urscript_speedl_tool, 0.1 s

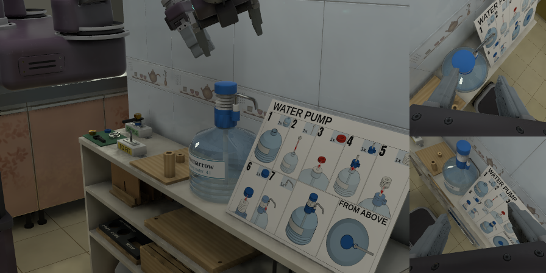R 48 131 1012, 22 73 64, 93 -36 8, 94. L -5 200 1314, 48 86 -19, -36 0 -93, 60. Base. Camera 583, 0 31 95, 100 1 0

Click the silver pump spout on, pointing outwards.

speedl(in_tool([0.003, -0.008, -0.006, 0.00, 0.00, 0.00]), a=5) # right
rq_move(0) # right
speedl(in_tool([-0.102, -0.009, -0.103, 0.34, 0.55, -0.50]), a=5) # left
rq_move(93) # left
set_base([0.000, 0.000, 0.00])
